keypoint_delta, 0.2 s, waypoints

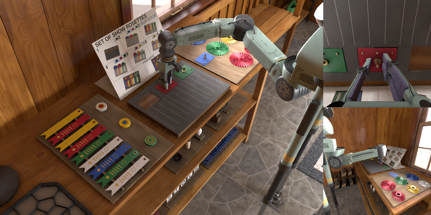R 25 1089 1212, 0 100 0, -67 0 -75, 28. Base. Camera 1132, 0 72 69, 100 0 0

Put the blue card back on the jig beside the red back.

R500470500500500500500500500
